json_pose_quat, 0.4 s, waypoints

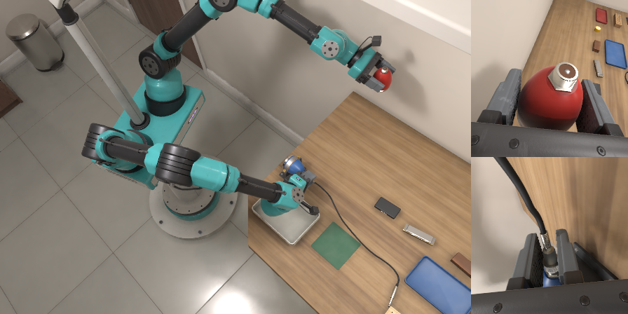R 731 -9 62, 28 84 -46, -16 -43 -89, 18. L 871 279 328, 92 -18 -35, -20 -98 -1, 60. Camera 952 -580 1396, -33 36 -87, 89 42 -16
{"right": {"position": [0.731, -0.009, 0.062], "rotation": [0.514, -0.842, 0.145, -0.080], "gripper": 0.018}, "left": {"position": [0.871, 0.279, 0.328], "rotation": [0.054, 0.818, -0.083, 0.566], "gripper": 0.060}}

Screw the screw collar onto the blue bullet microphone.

{"right": {"rotation": [0.372, -0.913, 0.160, -0.048], "gripper": 0.000}, "left": {"position": [0.870, 0.279, 0.328], "gripper": 0.050}}
